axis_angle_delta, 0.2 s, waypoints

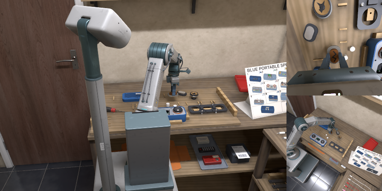R 571 -244 89, -1 0 -100, -100 2 1, 27. Base. Camera -734 58 820, 87 -7 -49, -10 -99 -2

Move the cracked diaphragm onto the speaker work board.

position: 1.8 -0.8 -2.8; rotation: -0.45 -0.89 -0.04 0.5; gripper: 0.1
